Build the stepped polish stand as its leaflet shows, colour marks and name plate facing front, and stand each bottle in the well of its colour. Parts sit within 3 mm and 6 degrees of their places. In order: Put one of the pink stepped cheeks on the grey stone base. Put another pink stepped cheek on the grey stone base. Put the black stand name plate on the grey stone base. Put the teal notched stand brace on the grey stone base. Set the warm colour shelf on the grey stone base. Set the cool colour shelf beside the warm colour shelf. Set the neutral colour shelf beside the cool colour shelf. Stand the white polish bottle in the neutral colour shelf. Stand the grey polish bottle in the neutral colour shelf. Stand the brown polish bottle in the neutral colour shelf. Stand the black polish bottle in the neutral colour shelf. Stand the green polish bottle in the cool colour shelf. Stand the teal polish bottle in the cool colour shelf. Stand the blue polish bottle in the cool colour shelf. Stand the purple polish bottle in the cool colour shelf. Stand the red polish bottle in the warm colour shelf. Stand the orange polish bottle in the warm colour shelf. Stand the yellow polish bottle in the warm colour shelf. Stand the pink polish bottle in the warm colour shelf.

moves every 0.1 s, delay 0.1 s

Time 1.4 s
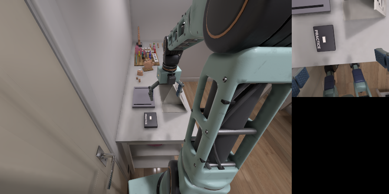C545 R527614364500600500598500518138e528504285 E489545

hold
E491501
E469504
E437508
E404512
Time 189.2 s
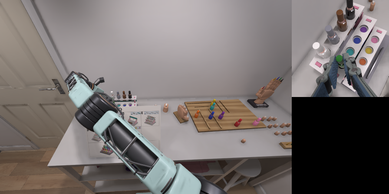C540 R438637408540582541573500431014e463566310 E498540

hold
R500502500
R500503500
R500504500
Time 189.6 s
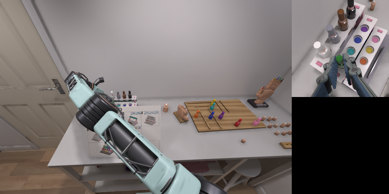C540 R437637408540582542573500431014e463567311 E498540

R500504500
R500504500
R500503500
R500503500
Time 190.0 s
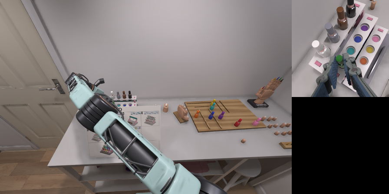C540 R437639408540582541573500431014e463568311 E498540

hold
hold
R500500500500500500510
hold
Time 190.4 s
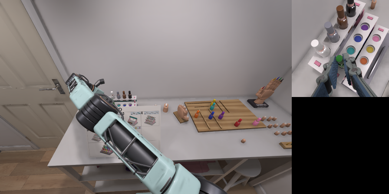C540 R437640408540582542573500431014e463568311 E498540

hold
hold
hold
hold
R500491500
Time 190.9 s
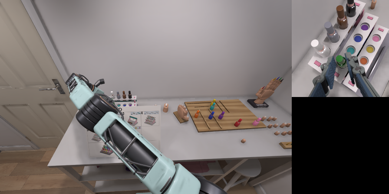C540 R438640408540582542573500431024e463568311 E498540

R501481500
R508478500
R517482501499500500506
R531488501499499501500
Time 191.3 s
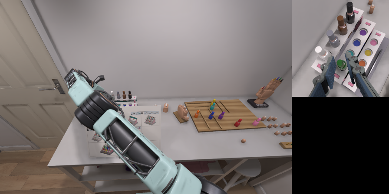C540 R440633408540582541573500431025e464564310 E498540

R544494502499497501500
R551496501499496501500
R553498502498496501500
R552499502498496501500
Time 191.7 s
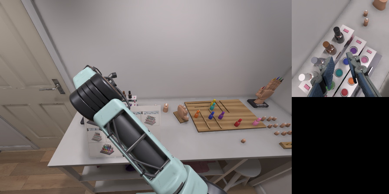C540 R459630409536583542576500435030e470547305 E498540

R553499502498496501500
R553499502498496501500
R552499502498496502500
R552499502498496502500
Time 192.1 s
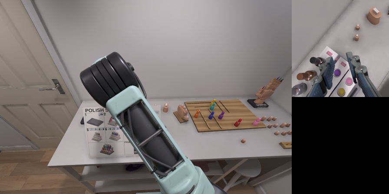C540 R482630409532585542580500440030e481534304 E498540

R553499502498496501500
R552500502498496501500
R553499502497496501500
R553499502497496501500
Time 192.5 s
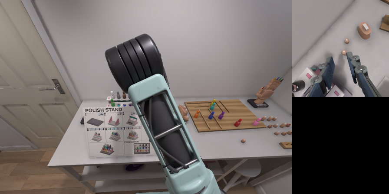C540 R506629410527587541583500445030e494526305 E498540

R554499503498495501500
R553500503498495501500
R553500502498496501500
R552500502498496502500
